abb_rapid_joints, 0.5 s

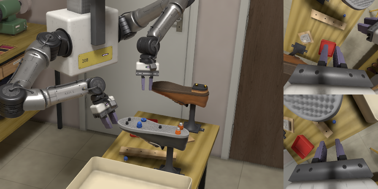R joints 65 58 -80 138 52 -76 81, 411 -191 147, 40 19 -90, 3 -98 -19, 27. L joints 127 12 -123 114 105 -46 46, 442 -21 270, 18 -19 -96, -71 -70 0, 18. Torso joints 313. Base. Camera 1586 -1257 1004, -63 66 -42, 72 70 3
T_ROB_R: MoveAbsJ [64.7,58.1,-79.7,137.5,51.6,-76.3,80.9], vmax, fine, tool0;
T_ROB_R: g_MoveTo 27.1;
T_ROB_L: MoveAbsJ [126.7,12.4,-122.7,114.3,105.4,-45.9,45.6], vmax, fine, tool0;
T_ROB_L: g_MoveTo 18.1;
Set_torso [312.6];
Set_base [0.0,0.0,0.0];

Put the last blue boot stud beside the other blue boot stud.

T_ROB_R: MoveAbsJ [58.8,56.0,-87.9,125.0,34.8,-59.3,59.4], vmax, fine, tool0;
T_ROB_L: MoveAbsJ [126.7,12.3,-122.8,114.3,105.3,-45.8,45.7], vmax, fine, tool0;
Set_base [0.2,0.1,0.0];
